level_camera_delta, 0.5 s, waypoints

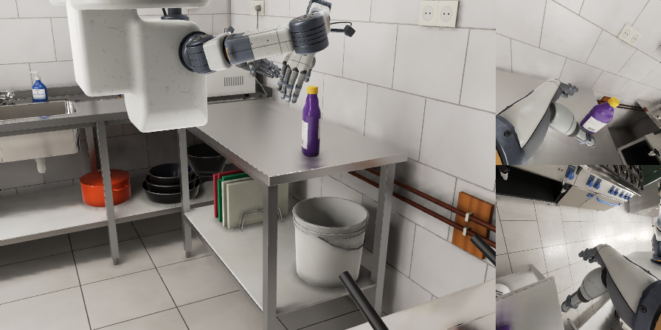R 149 247 1379, -8 91 41, -43 34 -83, 96, tips 15 -12 123, 21 106 124, 4 106 125, -13 107 122, -28 104 102. L 67 267 1845, 51 48 -71, -82 3 -57, 96, tips 15 12 123, 21 -106 124, 4 -106 125, -13 -107 122, -28 -104 102. Camera 1130, 0 33 94, 100 1 0

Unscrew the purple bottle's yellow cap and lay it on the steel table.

R447486545479574525500 L548552485501513502500
